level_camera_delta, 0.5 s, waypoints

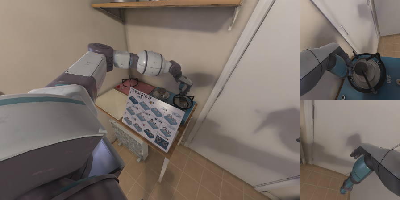R 652 443 162, 0 100 0, 71 0 71, 119, tips 21 -14 152, 30 130 154, 6 130 154. L 277 517 662, 0 100 4, -99 1 -13, 0, tips 22 -46 153, 30 -67 155, 6 -67 154. Base. Head 45 42. Camera 688, 0 67 74, 100 0 0

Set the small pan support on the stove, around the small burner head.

R500500499i500500500m500500500 L496505508491497494499t502476491i499518492m500507497 B500500500
